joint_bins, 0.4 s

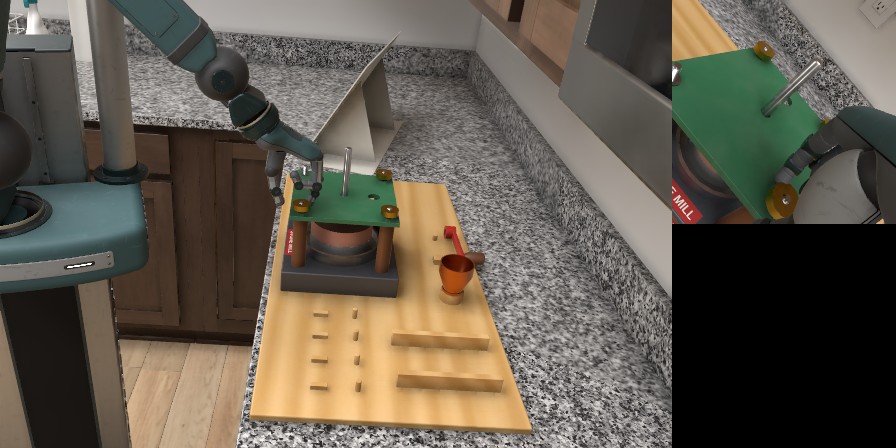R joints -83 2 133 7 0, 99 436 1089, 0 1 -100, 12 99 1, 20, tips 15 23 125, 15 73 126, 7 44 74. Torso joints 700. Base. Camera 980 180 1556, -82 31 -49, 31 95 8

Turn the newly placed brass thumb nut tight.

125 130 129 115 84 52 128 128 128 128 128 128 128 128 128 128 128 128 128
